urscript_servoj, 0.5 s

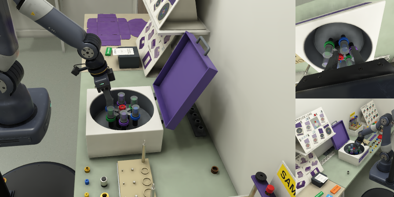R joints 7 15 114 5 36 -13, 423 -33 157, 26 2 -97, -5 100 0, 41. Torso joints 494. Base. Camera 400 -862 792, 16 78 -61, 99 -16 6
servoj([0.1220, 0.2630, 1.9922, 0.0809, 0.6307, -0.2345])
rq_move(160)
set_torso([0.494])
set_base([0.000, 0.000, 0.0000])

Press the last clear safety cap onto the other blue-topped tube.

servoj([0.1469, 0.1592, 1.6860, 0.0102, 1.2739, -0.2029])
rq_move(51)
set_base([0.000, 0.000, 0.0001])
